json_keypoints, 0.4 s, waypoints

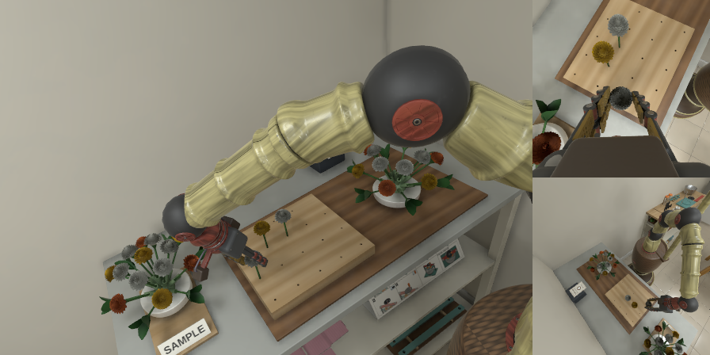R 404 500 129, 31 -29 -91, -68 -73 1, 44. Base. Camera -161 455 761, 81 -5 -59, -21 -96 -20
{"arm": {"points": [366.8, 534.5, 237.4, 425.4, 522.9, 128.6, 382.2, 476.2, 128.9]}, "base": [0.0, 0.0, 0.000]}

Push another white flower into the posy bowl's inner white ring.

{"arm": {"points": [367.5, 531.7, 326.5, 423.1, 516.7, 217.7, 386.1, 476.7, 218.0]}, "base": [0.1, -0.1, 0.000]}
